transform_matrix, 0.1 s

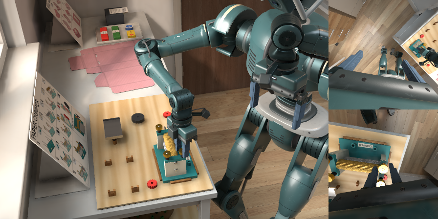R 390 -127 128, 1 0 -100, 15 99 0, 32. L 405 218 478, 0 0 -100, 0 -100 0, 110. Base. Camera 1103 657 1065, -51 -63 -58, -75 66 -4
right matrix: -0.989 0.147 0.007 0.390 0.147 0.989 0.002 -0.127 -0.007 0.003 -1.000 0.128; gripper: 0.032
left matrix: 1.000 0.001 0.000 0.405 0.001 -1.000 -0.001 0.218 0.000 0.001 -1.000 0.478; gripper: 0.110
base: 0.000 0.000 0.000

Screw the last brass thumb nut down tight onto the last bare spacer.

right matrix: -0.991 0.131 0.006 0.391 0.131 0.991 0.002 -0.126 -0.006 0.003 -1.000 0.128
left matrix: 1.000 0.001 0.000 0.405 0.001 -1.000 -0.001 0.217 0.000 0.001 -1.000 0.478
